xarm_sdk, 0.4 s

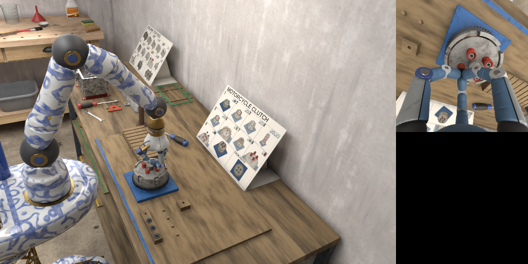R 432 -80 118, 1 -1 -100, 16 99 0, 4, tips 0 -11 132, 8 5 133, -9 5 133. Base. Camera -36 -923 919, 51 66 -56, 82 -57 7
arm.set_servo_cartesian([431.5, -79.8, 117.9, -179.8, 0.6, 170.7])
arm.set_gripper_position(26)
arm.move_thumb(0.0, -11.3, 132.2)
arm.move_index(8.3, 4.6, 132.8)
arm.move_middle(-8.6, 5.0, 132.9)
base.move(0.0, 0.0, 0.0)

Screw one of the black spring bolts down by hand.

arm.set_servo_cartesian([430.9, -79.7, 117.5, -180.2, 0.3, 117.9])
arm.set_gripper_position(0)
arm.move_thumb(0.0, -4.1, 127.2)
arm.move_index(-0.8, -1.3, 124.8)
arm.move_middle(1.4, -0.9, 124.9)
base.move(-0.2, 0.0, 0.0)
